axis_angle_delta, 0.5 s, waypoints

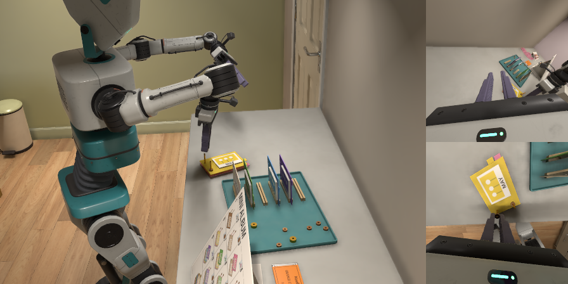R 381 -74 909, -12 9 -99, -61 -79 0, 14. L 636 94 1050, 12 -88 -46, -67 -41 61, 22. Base. Camera -197 -1456 1761, 35 80 -49, 90 -43 -6

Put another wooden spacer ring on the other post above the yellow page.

right position: -0.7 0.4 -0.6; gripper: 0.0
left rotation: 0.04 0.17 0.99 0.1
